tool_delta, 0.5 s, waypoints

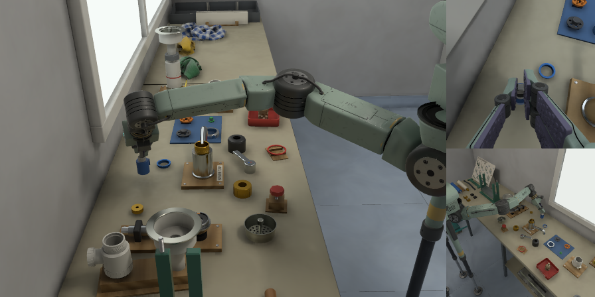R -241 624 1095, -19 76 63, 95 -1 30, 8. Base. Camera 738, -1 50 87, 100 2 0

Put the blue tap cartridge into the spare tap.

R548568426549486439492 B500500500
